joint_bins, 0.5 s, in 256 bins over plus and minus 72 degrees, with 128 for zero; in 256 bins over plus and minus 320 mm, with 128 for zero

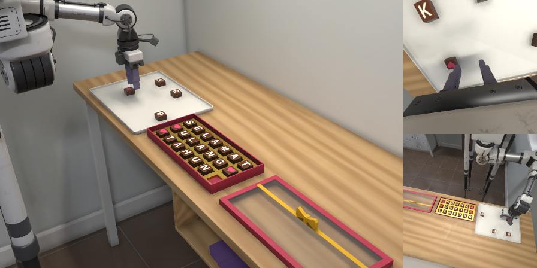R joints -93 100 99 111 -96 -77 -15, 605 288 63, 1 0 -100, -4 -100 0, 42. Torso joints 602. Base. Camera 62 -1114 706, 43 76 -50, 86 -51 -4

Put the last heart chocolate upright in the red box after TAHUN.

127 125 130 117 128 129 141 98 128 128 128 128
